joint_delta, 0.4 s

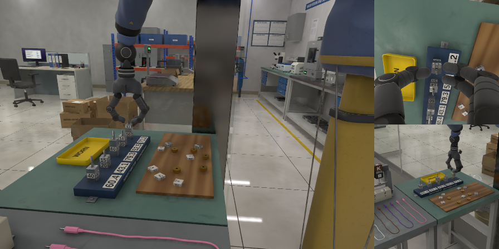R joints -32 96 -113 83 56 9 17, -261 -954 97, 0 0 -100, 14 99 0, 25, tips 0 -24 159, 15 22 161, -15 23 161. Torso joints 902. Base. Camera 629 -837 373, -94 12 -31, 12 99 3

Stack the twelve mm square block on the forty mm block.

R487536508576500486386499t500501500i500500500m500500499 B500500500
